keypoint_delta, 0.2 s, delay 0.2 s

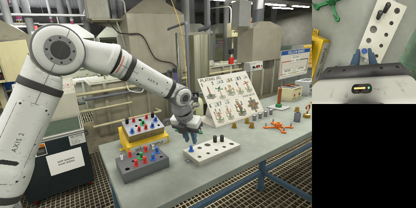R 113 340 650, 22 93 30, 80 1 -60, 23. Base. Camera 415, -2 26 96, 100 9 0

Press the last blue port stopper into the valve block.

R499529499 B500500500
